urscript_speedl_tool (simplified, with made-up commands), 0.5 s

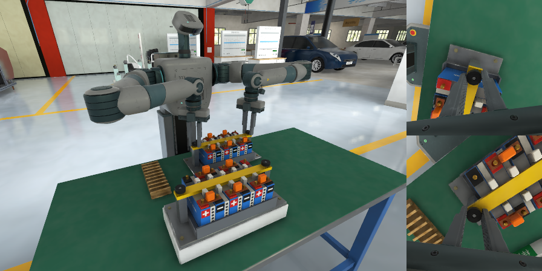R -44 413 804, 0 100 0, 95 0 -31, 29. L 223 412 927, 0 100 0, 75 0 -66, 29. Base. Camera 538, -1 42 91, 100 2 0

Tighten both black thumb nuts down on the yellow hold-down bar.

right: speedl(in_tool([-0.001, -0.002, 0.002, 0.00, 0.00, 0.41]), a=5)
right: rq_move(255)
left: speedl(in_tool([0.000, -0.001, 0.000, 0.01, 0.00, 0.41]), a=5)
left: rq_move(255)
set_base([0.000, 0.000, 0.000])
